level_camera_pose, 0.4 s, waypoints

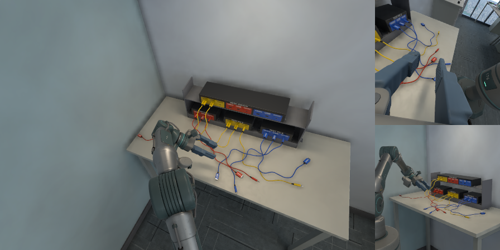R 7 790 464, 82 52 -23, -30 4 -95, 39. Base. Camera 945, -10 77 63, 99 13 0
R502698366582552477470504405039 B500500500

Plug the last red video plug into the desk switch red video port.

R505701361577550462456500410039
